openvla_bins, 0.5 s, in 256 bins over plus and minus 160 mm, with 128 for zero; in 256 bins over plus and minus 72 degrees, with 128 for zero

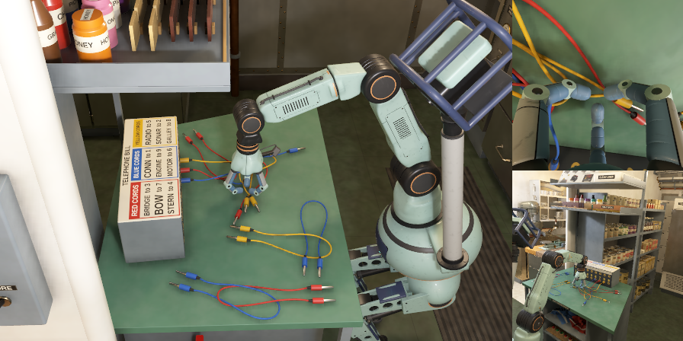R -28 58 1619, -4 78 62, -6 62 -78, 20, tips 0 -19 132, 15 9 132, -16 9 132. Base. Camera 1112, 2 -76 -65

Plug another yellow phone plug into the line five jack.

128 130 129 128 128 128 31 128 131 128 125 126 128 131 126 128 128 128 128
